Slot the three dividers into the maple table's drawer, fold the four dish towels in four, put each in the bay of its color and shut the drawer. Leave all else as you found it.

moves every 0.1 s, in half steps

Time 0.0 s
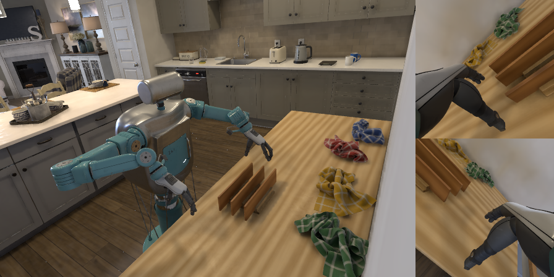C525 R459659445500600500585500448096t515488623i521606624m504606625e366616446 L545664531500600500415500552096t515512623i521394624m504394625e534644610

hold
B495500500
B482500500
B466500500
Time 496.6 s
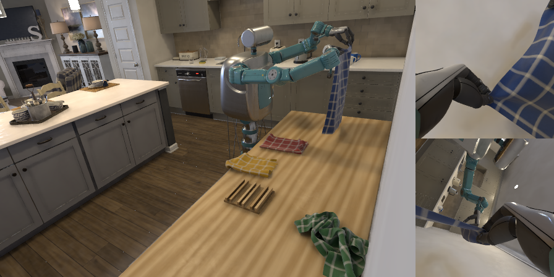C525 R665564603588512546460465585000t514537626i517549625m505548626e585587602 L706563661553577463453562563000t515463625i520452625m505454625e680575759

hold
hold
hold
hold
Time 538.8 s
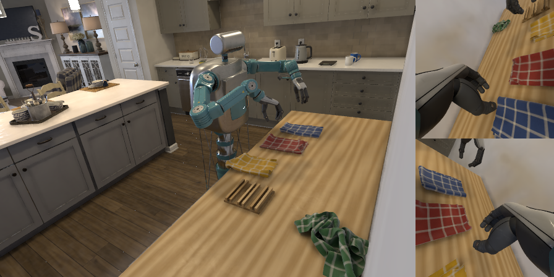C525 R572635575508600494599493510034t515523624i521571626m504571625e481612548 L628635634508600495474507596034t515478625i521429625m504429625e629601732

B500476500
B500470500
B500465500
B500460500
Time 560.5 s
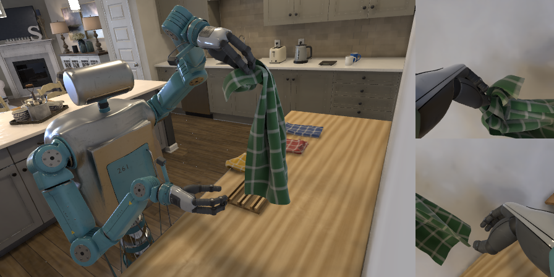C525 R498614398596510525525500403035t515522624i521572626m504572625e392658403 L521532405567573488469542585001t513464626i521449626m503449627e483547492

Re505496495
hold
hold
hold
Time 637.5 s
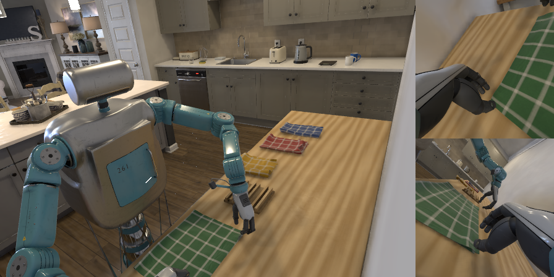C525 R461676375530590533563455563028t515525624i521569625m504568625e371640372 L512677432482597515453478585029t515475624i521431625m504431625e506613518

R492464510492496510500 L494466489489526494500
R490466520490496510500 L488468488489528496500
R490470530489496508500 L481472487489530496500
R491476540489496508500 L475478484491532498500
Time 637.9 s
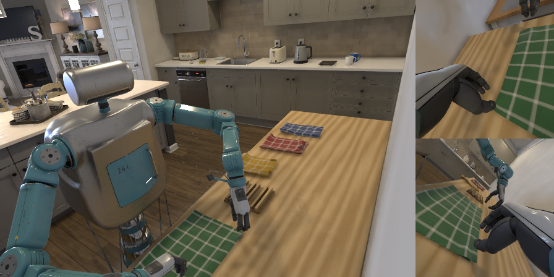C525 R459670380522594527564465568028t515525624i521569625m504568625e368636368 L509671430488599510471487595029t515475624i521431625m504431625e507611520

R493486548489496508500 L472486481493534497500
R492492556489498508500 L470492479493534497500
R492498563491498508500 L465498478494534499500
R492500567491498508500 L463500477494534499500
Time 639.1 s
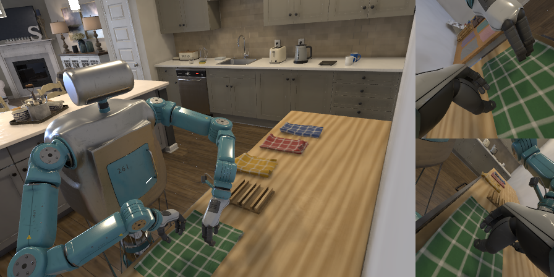C525 R454670422505600505563493577028t515525624i521569625m504568625e373638370 L487670415498600503545498589029t515475624i521431625m504431625e503614506

R492502567491498508500 L465502478495532497500
R493502560493498505500 L468500480496530499500
R494502546495498505500 L475500486498522498500
R495500529496498503500 L484502491498514498500
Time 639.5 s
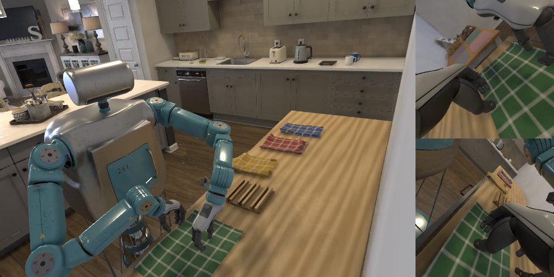C525 R452670433500600500563499578028t515525624i521569625m504568625e381641374 L481670411500600500561500579029t515475624i521431625m504431625e500616500

R499500515 L493502495
L500500498500502500500
hold
hold
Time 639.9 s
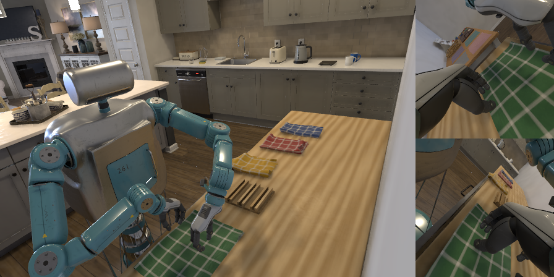C525 R452670434501600500562500578028t515525624i521569625m504568625e382642375 L481670411500600500563500578029t515475624i521431625m504431625e499616499

R500504500t500497500i500503500m500504500 L500502500t500503500i500497500m500498500
R500506498t500491500i500509500m500510500 L500506500t500509500i500492500m500492500
R500510498t500486500i500514500m500514500 L500512500t500514500i500486500m500487500
R500516498t500483500i500517500m500517500 L500516500t500517500i500484500m500484500
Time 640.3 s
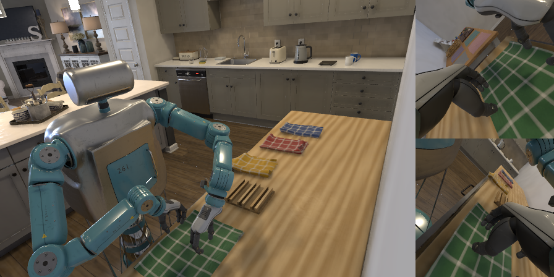C525 R452671434501600500562499578050t515515624i521580626m504580625e382642375 L481672411500600500563500578049t515485625i521421626m504421625e499617499

R500518498t500483500i500516500m500516500 L500518500500498500500t500517500i500483500m500483500
R500518498 L500518500
R500518498500498500500 L500518498
R500520498 L502520498
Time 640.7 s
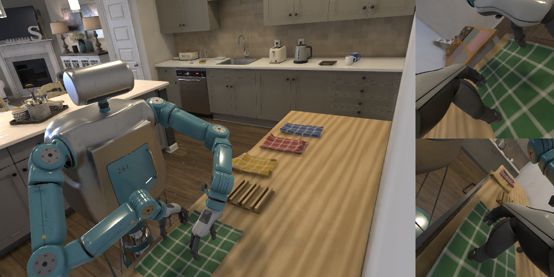C525 R452675433501600500562500579077t515501624i521592626m504593625e380643376 L481676411500600500562500579077t515499625i521407626m504407625e498619498

R500520498i500501500 L502520500
R500518498 L500518500500498500500e498502498
R500518498498498500500 L500518500
R500518498 L500518498
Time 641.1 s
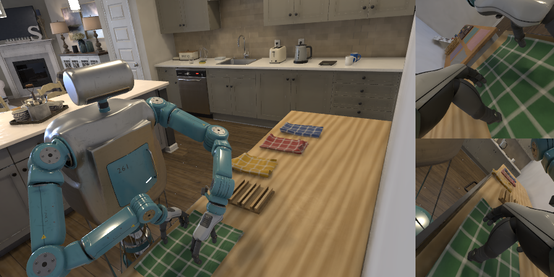C525 R452679433500600500561500579078t515500624i521593626m504593625e379644377 L481679411500600500561500579078t515500624i521407626m504407625e497620498

R502520498 L500520500
R502518498 L502518500
R500518500 L502518500500498500500
R500516500 L500516498
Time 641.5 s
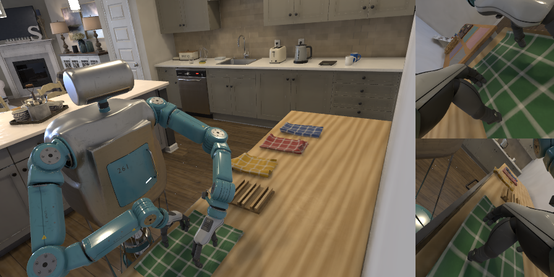C525 R452683432500600499561500579078t515500624i521593626m504593625e378645377 L481683410500600500561500579078t515500624i521407626m504407625e496622498

R500512498502498500500 L500512500
R500508498 L500508500
R500504500500500500500
hold
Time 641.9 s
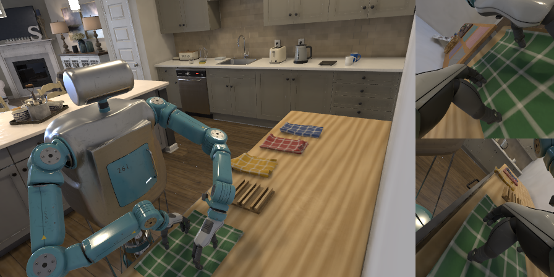C525 R452685432500600500560500580078t515500624i521593626m504593625e377645377 L481685410500600500560500580078t515500624i521407626m504407625e496623497

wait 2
L500502500
R500502500 L500504500
R500504500 L500504500
R500506498 L500504500
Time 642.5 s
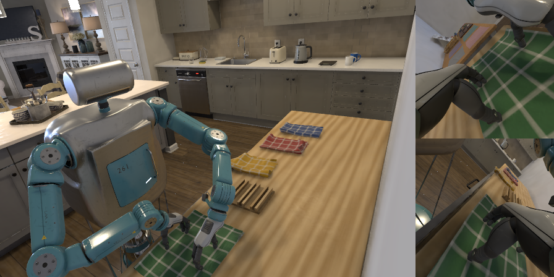C525 R452685432500600500560500580078t515500624i521593626m504593625e377645378 L481686410500600500560500580078t515500624i521407626m504407625e495623497

R500506500 L500506500
R500506500 L500506500
L500506500
hold
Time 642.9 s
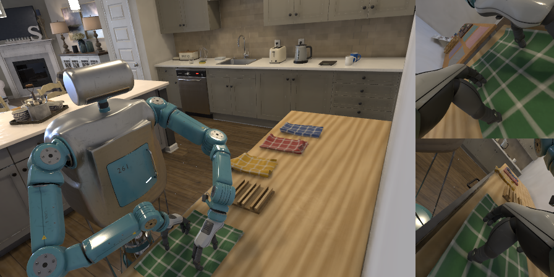C525 R452686432500600500560500580078t515500624i521593626m504593625e377645378 L481686410500600500560500580077t515500624i521407626m504407625e495624497

R500502500
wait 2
Rt500504500i500498499m500497500 Lt500498500i500502500m500503501
Rt500506500i500496499m500495500 Lt500495500i500504500m500505501
Rt500506500i500495500m500495500 L500506502i500504500m500505500
Rt500506500i500493500m500495500 Lt500495500i500504500m500505500
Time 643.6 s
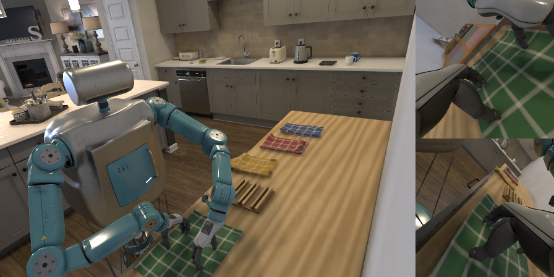C525 R452686432500600500560500580068t515505624i521589625m504589625e377646378 L481686410500600499561501580071t515496624i521410626m504410625e495624497

R500502498t500506500i500493500m500495500 Lt500496500i500504500m500505500
R500504498t500506500i500494500m500495500 L502506502t500495500i500504500m500505500
Rt500505500i500494500m500495500 Lt500495500i500505500m500505500
R500504500t500505500i500494500m500495500 Lt500495500i500505500m500505500
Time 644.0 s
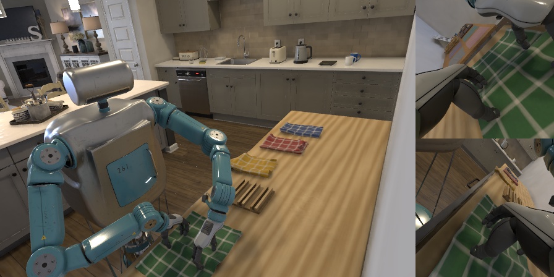C525 R452686432501600500560500580057t515510624i521581625m504584625e377645378 L481686410500600499561501580062t515492624i521415625m504415625e495624497

Rt500505500m500495500 L502508502t500495500i500505500m500505500
Rt500505500i500495500m500496500 Li500505500m500505500
Ri500495500m500496500 Lt500495500i500505500m500505500
Rt500505500m500496500 L503506504i500505500m500505500
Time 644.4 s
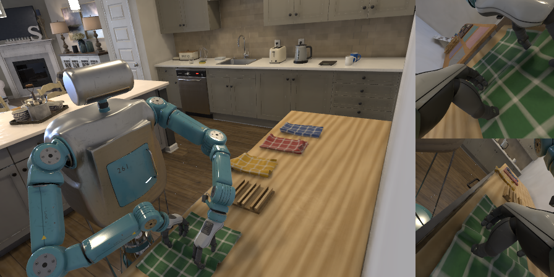C525 R452686432500600500560500580048t515514624i521576625m504579625e377646378 L481686410500600499561501580054t515488624i521419625m504420625e495624497

Ri500496500m500496500 Lt500496500i500505500m500505500
Rt500504500i500496500m500496500 Lt500496500i500505500m500505500
Rt500504500i500496500m500496500 Lt500496500i500505500m500505500
Rt501504500i500496500m500496500 Lt500496500i500505500m500504500
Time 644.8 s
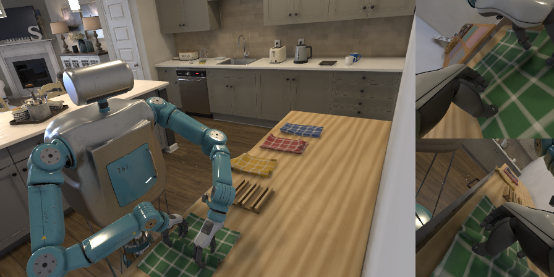C525 R452686432500600500560500580041t515517624i521572625m504574625e377646378 L481686410500600500561501580045t515485624i521423625m504425625e495624497

Rt501505500i500496500m500496500 L502508502t500496500i500505500m500504500
Ri500496500m500496500 Lt500496500i500505500m500504500
Rt500505500i500496500m500496500 Lt500495500i500505500m500504500
Rt500505500i500496500m500496500 Li500505500m500504500
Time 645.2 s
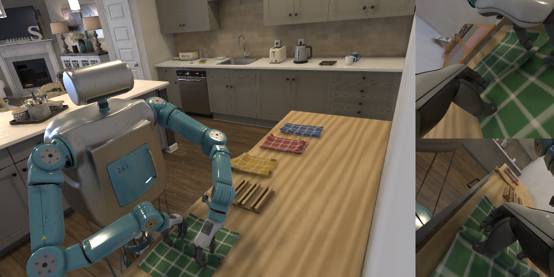C525 R452686432500600500560500580035t515519624i521568625m504570625e377645378 L481686410500600499561501580038t515481624i521427626m504429625e495624497

Rt500505500i500496500m500496500 L503506504t500495500i500505500m500504500
Rt500505500i500496500m500496501 Lt500495500i500506500m500504500
Rt500506500i500495500m500496501 Lt500495500i500506500m500504500
R500504500i500495500m500496500 L502508502t500495500i500506500m500505500
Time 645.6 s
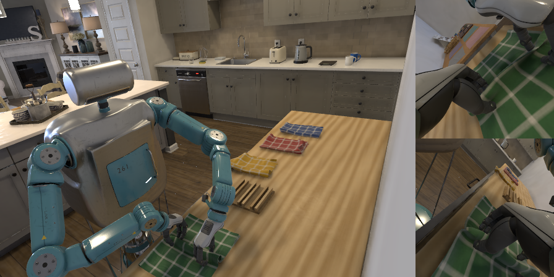C525 R452686432500600500560500580027t515523625i521564625m504565626e377645378 L481686410500600500560501580029t515477625i521432626m504434625e495624497

Rt501506500i500495500m500495500 Lt500495500i500506500m500505500
Rt501506500i500495500m500495500 Lt500495500i500506500m500505500
Rt501506500i500495500m500495500 L503506504t500494500i500507500m500505500
Rt500506500i500494500m500495500 Lt500494499i500507499m500505500
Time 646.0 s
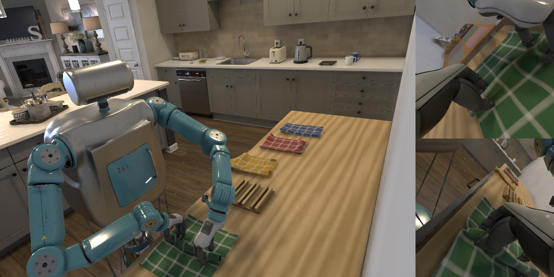C525 R452686432500600500560500580015t515529625i521558626m504559625e377645378 L481686410500600500560501580015t515470625i521439626m504440625e495624497

Rt500507500i500494500m500495500 L503508504t500494499i500507499m500505500
R500504500t500507500i500494500m500495500 Lt500495500i500507500m500505500
Rt500507499i500493499m500494499 Lm500505500
Rt501509499i500493498m500494499 Lt500496500i500507499m500505500
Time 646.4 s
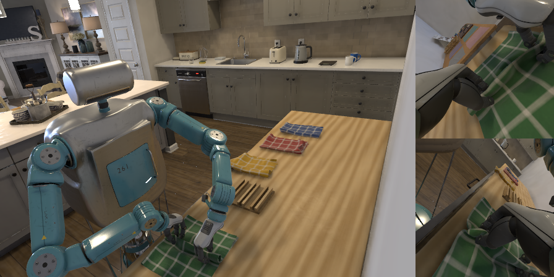C525 R452686432500600500560500580005t514533625i521552626m504554626e377645378 L481686410500600500560501580006t515466625i522445626m504446626e495624497

Rt501504499i500493498m500494499 Lt500494500i500503499m500505500
Rm500494500 Lt500493500m500506500
R500504498t502509498i499496499m500497499 Lt500498499m500506499
Rt502517495i499493497m500496497 Lt501490497i499508498m500504498
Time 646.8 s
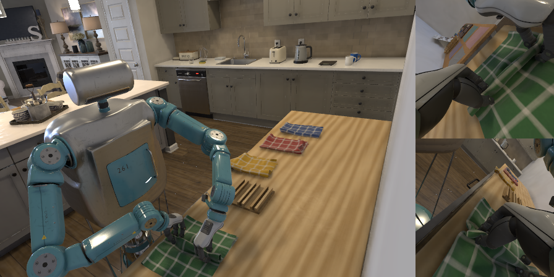C525 R452686432501600500560500580003t514533625i521550625m504552626e377645378 L481686410500600500561500580003t515466626i522446626m504449626e495624497

Rt503524493i498489495m501494496 L502508502t501482494i498513496m500506496
Rt503523492i498488495 L503506504t502477492i498515494m501507496
hold
R500506500
L502506502i499513495
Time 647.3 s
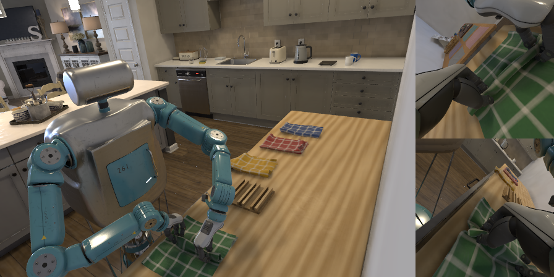C525 R452686432501600500560500580001t513535625i519551626m505552626e377645378 L481686410500600500560500580000t515464625i520449625m505449626e495624497

hold
R500504500
hold
L504508501
hold
L502506502
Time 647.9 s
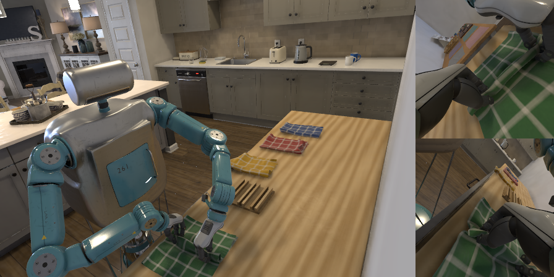C525 R452686432501600500560500580001t513535625i519551626m505552626e377645378 L481686410500600500560500580000t515465625i520450625m505449626e495624497

R500506500
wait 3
R500504500
hold
hold
R500502500 L504504501
R500496500 L504500501
R500488500 L502490502
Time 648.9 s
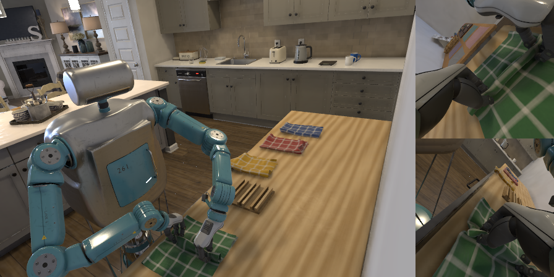C525 R452685432500600500560500580001t512536625i519551626m505552626e378645378 L481686410500600500560500580000t515465625i520450625m505449626e495624497

R500480500 L502480502
R500474500 L500474500
R500472500 L500474500
R500474500500500502500 L500474500
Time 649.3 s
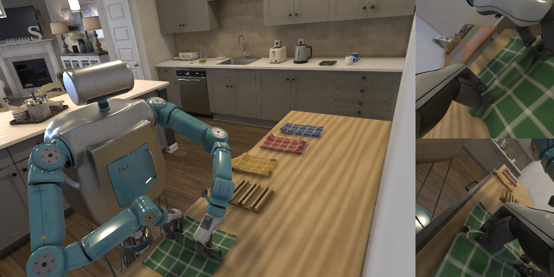C525 R452680432500600500560500580001t512536625i519551626m505552626e379644377 L481680410500600500560500580000t515465625i520450625m505449626e497621498

R500476500 L502476500
R500482500 L500482500
R500490500 L500488500
R500496500
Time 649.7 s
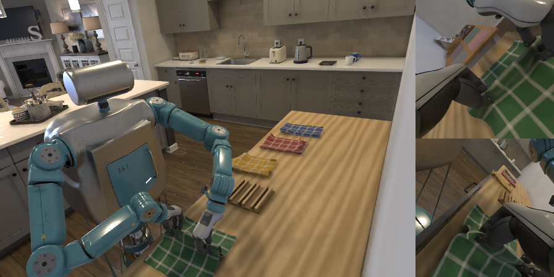C525 R452677432499600500560500580001t512536625i519551626m505552626e380643376 L481677410500600500560500580000t515465625i520450625m505449626e498620498

hold
hold
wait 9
R500494500 L500494500
R500484500 L500486500
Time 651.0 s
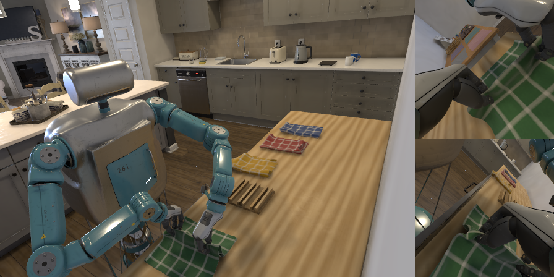C525 R452676432499600500560500580001t512536625i519551626m505552626e380643376 L481676410500600500560500580000t515465625i520450625m505449626e498619498

R500472498502498498500 L500472500500498498500
R500462500 L500462500502498498500
R500456500502498500500 L502454500
R500452500502498500500 L502452500504498499500
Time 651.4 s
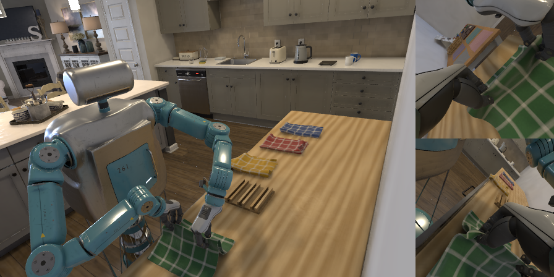C525 R452669432500600501559499580001t512536625i519551626m505552626e382640374 L481669410501600501560499580000t515465625i520450625m505449626e499616498

R500450500504498497500 L502452500e510466498
R500452500 L502452502504498497500
R503456504504498497500 L505454505504498497500
R505458507506498497500 L508458509504498497500
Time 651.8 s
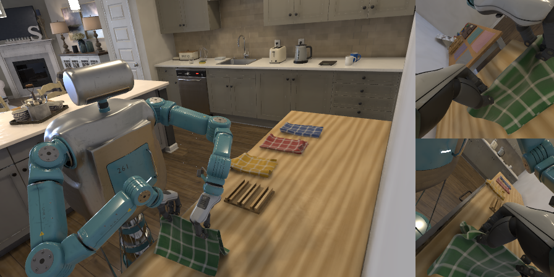C525 R452658432502600503558496581001t512536625i519551626m505552626e385637372 L482659411503600503558496581000t515465625i520450625m505449626e501609498

R508462511506500497500 L510460512506500497500
R511464516507500497500 L511462516506500497500
R512466520509498494500 L514466520507500495500
R515470524509500494500 L517472523507500495500
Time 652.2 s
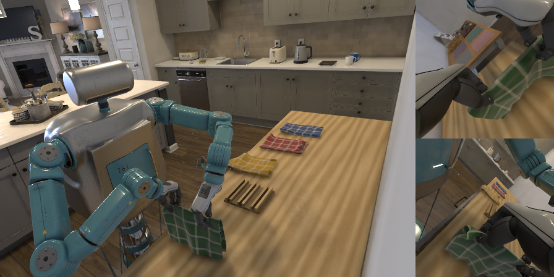C525 R455651436505599508557490581001t512536625i519551626m505552626e388636373 L484651414506600507558491581000t515465625i520450625m505449626e503604500

R519476527509500494500 L520476529509500494500
R522480530509500494500 L524480532509500494500
R522484532509500492500 L525484534509500494500
R523488534509500492500 L525488536507500495500
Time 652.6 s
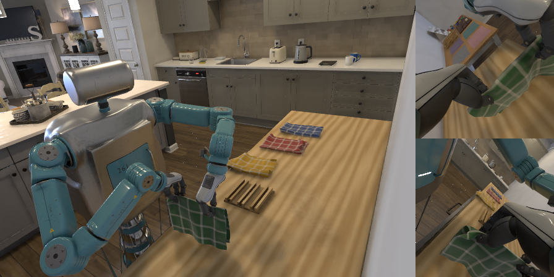C525 R459646441509599514557483580001t512536625i519551626m505552626e393636375 L489647420509599513557484580000t515465625i520450625m505449626e505600503

R525492536509500494500 L525492536507500495500
R526496538507500495500 L526496538507500497500e509484525
R526498538507500495500 L528498538507500497500
R526500538507500495500 L528500538507500497500
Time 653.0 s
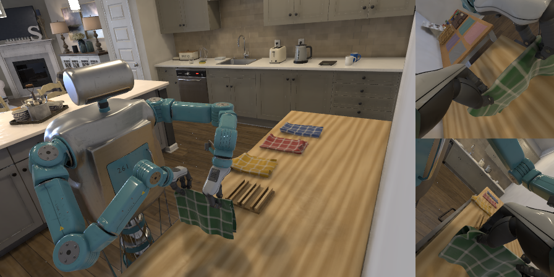C525 R465645450514597520556475579001t512536625i519551626m505552626e398638380 L495645429513597518557478579000t515465625i520450625m505449626e507597509

R526500538507500495500 L526502538506500497500
R523502534506500497500 L523500534505500495500
R517502525504500497500 L517500525
R511500516504500497500 L511500516504500497500
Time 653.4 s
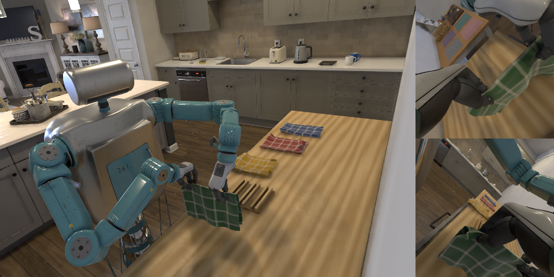C525 R470645457516596524555471578001t512536625i519551626m505552626e403640385 L500645437516596521556473579000t515465625i520450625m505449626e508597514

L505502507
hold
R500500500
hold
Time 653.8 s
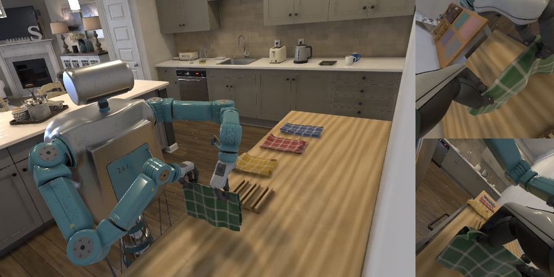C525 R471645458517595525555470578001t512536625i519551626m505553626e403640386 L501645438516596522556472578000t515465625i520450625m505449626e508597515

hold
hold
hold
hold
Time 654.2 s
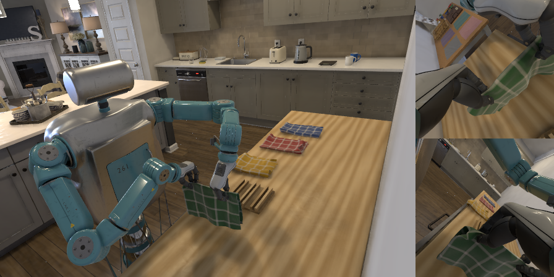C525 R471645458517595525555470578001t512536625i519551626m505553626e403640386 L501645438516596523556472578000t515465625i520450625m505449626e508597515

hold
hold
hold
hold
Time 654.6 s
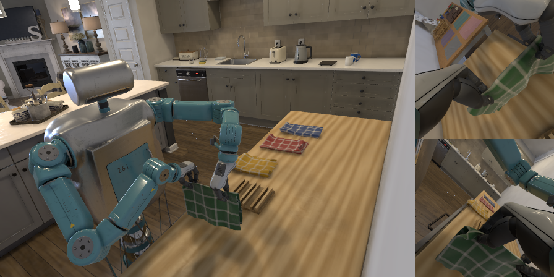C525 R471645458517595525555470578001t512536625i519551626m505553626e403640386 L501645438516596523556472578000t515465625i520450625m505449626e508597515

hold
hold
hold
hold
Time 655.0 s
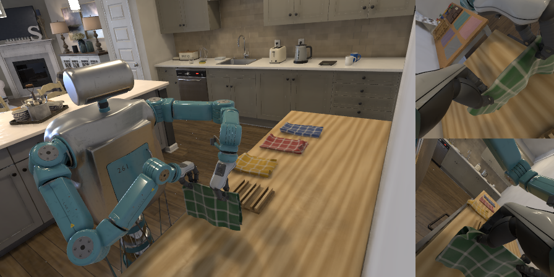C525 R471645458517595525555470578001t512536625i519551626m505553626e403640386 L501645438516596523556472578000t515465625i520450625m505449626e508597515

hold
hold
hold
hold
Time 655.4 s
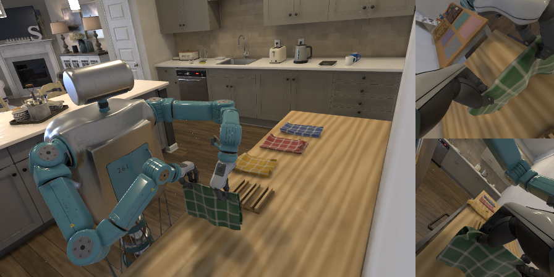C525 R471645458517595525555470578001t512536625i519551626m505553626e403640386 L501645438516596523556472578000t515465625i520450625m505449626e508597515

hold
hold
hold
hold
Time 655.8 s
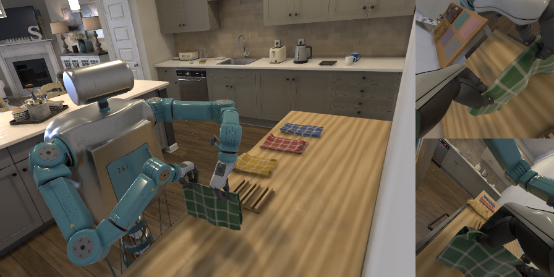C525 R471645458517595525555470578001t512536625i519551626m505553626e403640386 L501645438516596523556472578000t515465625i520450625m505449626e508597515

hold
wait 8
R498506498 L499504496
R495512493502500498500 L497512493502500500500
R489520486504500497500 L489520486504500497500
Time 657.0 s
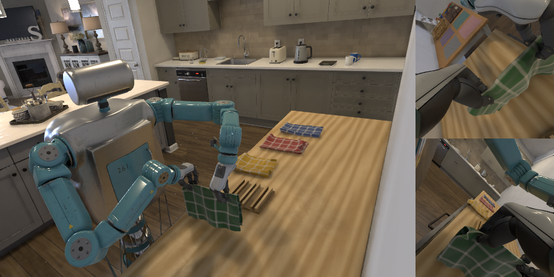C525 R470647457518595526555468578001t512536625i519551626m505553626e402641385 L500647437517596523555471578000t515465625i520450625m505449626e508597514

R484524479506500497500 L484524479504500497500
R481522473506500497500 L481522473504500497500
R478518468506500497500 L478518468504500497500
R475514464504500497500 L475512464504500497500
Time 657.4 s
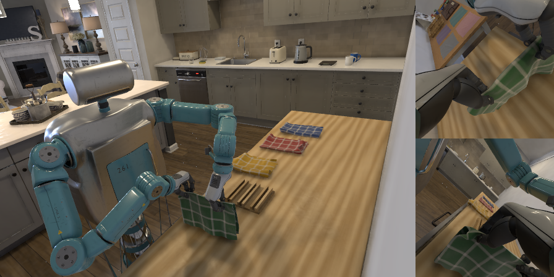C525 R466651451520593529554464576001t512536625i519551626m505553626e392644382 L496651431519595526555468577000t515465625i520450625m505449626e506599507

R472508462504500497500 L474508462504500497500
R472508461 L472508461502500498500
R474510460502500500500 L472508461
R474512462502500500500 L474512462502500498500e482496459
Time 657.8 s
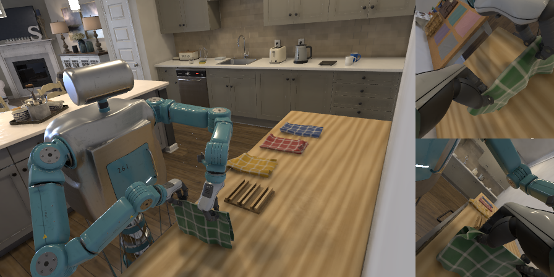C525 R460653443522593531553462576001t512536625i519551626m505553626e382644377 L490653422520594528554466577000t515465625i520450625m505449626e503599498

R475516464502500500500 L475516464
R475518464502500498500 L475518464
R475522464 L475520464
R475524466502500500500 L477524466502500498500
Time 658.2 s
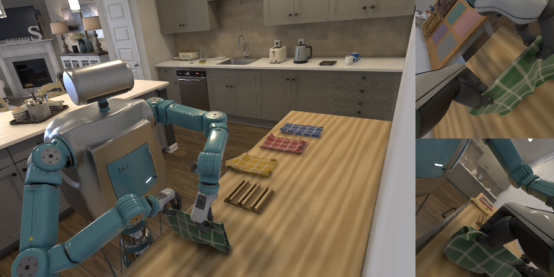C525 R455657436523592532553461575001t512536625i519551626m505553626e371642374 L485657415521594529554465576000t515465625i520450625m505449626e498600489

R478528468 L478526468
R478530468502500500500 L478528468
R480530469 L478530470
R480532471502500500500 L478532472
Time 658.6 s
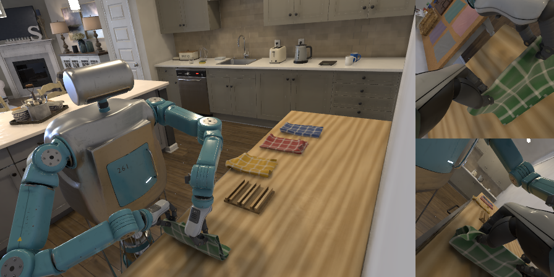C525 R450663429523591533553459575001t512536625i519551626m505553626e362641373 L480664408521593529554464576000t515465625i520450625m505449626e493603482

R480532471 L480532471502500498500
R480534471 L480534471
R481536473 L481536473
R481536473502500498500 L483536475
